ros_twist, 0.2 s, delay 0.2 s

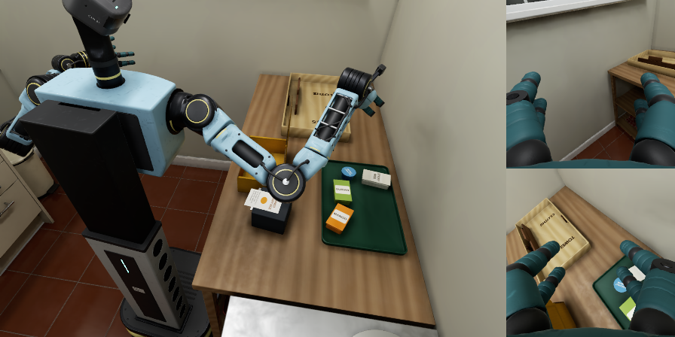R 368 -650 1186, 76 -25 -60, -50 -82 -30, 69, tips 19 -43 132, 19 42 132, -19 42 132, -19 -42 132. L 485 290 1192, 90 -43 -7, -44 -88 -20, 112, tips 19 66 131, 19 -66 131, -19 -66 131, -19 66 131. Base. Camera -534 -531 1679, 70 19 -69, 26 -96 0

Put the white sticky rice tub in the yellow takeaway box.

right_twist: {linear: {x: 0.076, y: -0.104, z: -0.134}, angular: {x: 0.48, y: -0.24, z: -1.09}}
right_gripper: {position: 0.072}
right_thumb: {thumb_x: 0.000, thumb_y: 0.000, thumb_z: 0.000}
right_index: {index_x: 0.000, index_y: 0.000, index_z: 0.000}
right_middle: {middle_x: 0.000, middle_y: 0.000, middle_z: 0.000}
right_ring: {ring_x: 0.000, ring_y: 0.000, ring_z: 0.000}
left_twist: {linear: {x: 0.000, y: 0.000, z: 0.000}, angular: {x: 0.00, y: 0.00, z: 0.00}}
left_gripper: {position: 0.112}
left_thumb: {thumb_x: 0.000, thumb_y: 0.000, thumb_z: 0.000}
left_index: {index_x: 0.000, index_y: 0.000, index_z: 0.000}
left_middle: {middle_x: 0.000, middle_y: 0.000, middle_z: 0.000}
left_ring: {ring_x: 0.000, ring_y: 0.000, ring_z: 0.000}
cmd_vel: {linear: {x: 0.000, y: 0.000}, angular: {z: 0.00}}
